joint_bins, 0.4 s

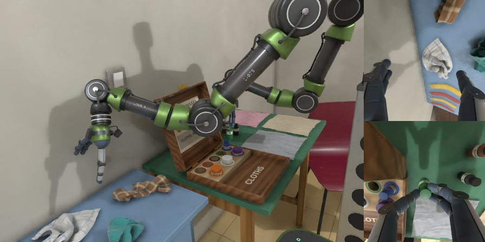R joints -20 11 101 42 -107 105, 473 -2 880, 0 0 -100, 35 -94 0, 13, tips 0 -16 145, 12 15 146, -12 14 147. L joints 41 37 77 -30 -115 -47, 532 686 973, 33 34 -88, -94 6 -33, 126, tips 0 75 145, 12 -74 147, -12 -74 147. Torso joints 625. Base. Camera -220 948 1357, 69 -63 -34, -70 -71 -10

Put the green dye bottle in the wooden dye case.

118 111 168 125 130 166 0 128 128 128 128 128 128 128 128 128 128 128 127 128 128 128 255 128 128 128 128 128 128 128 128 128 128 128 128 128
